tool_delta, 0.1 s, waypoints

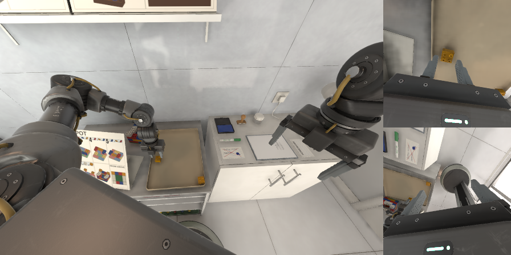R 264 282 167, 0 100 0, 60 0 -80, 110. L -195 630 377, 0 100 0, 100 0 -2, 42. Base. Camera 686, 0 73 68, 100 0 0

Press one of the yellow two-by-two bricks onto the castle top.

R501501500501500499500 L499500506500500500500 B500500500
